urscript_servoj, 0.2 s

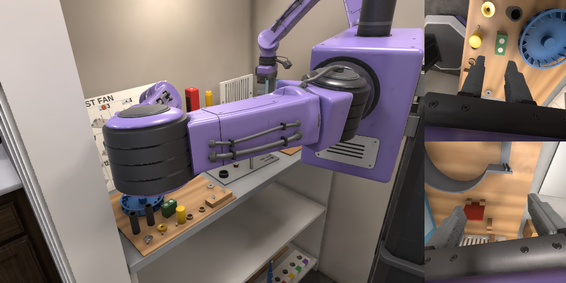R joints 161 24 -9 117 -16 -50 19, 432 -362 172, 0 0 -100, 0 100 0, 94. L joints 96 68 76 122 -62 -98 -16, 426 254 119, 0 0 -100, 99 -16 0, 32. Torso joints 803. Base. Camera -16 702 522, 51 -74 -44, -84 -55 -5
servoj([2.8108, 0.4274, -0.1529, 2.0390, -0.2861, -0.8744, 0.3242]) # right
rq_move(0) # right
servoj([1.6820, 1.1849, 1.3256, 2.1218, -1.0870, -1.7086, -0.2761]) # left
rq_move(167) # left
set_torso([0.803])
set_base([0.000, 0.000, 0.0000])

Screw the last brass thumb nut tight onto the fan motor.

servoj([1.7163, 1.2890, 1.2977, 2.1450, -1.0866, -1.7270, -0.1303]) # left
set_base([0.000, 0.000, 0.0003])
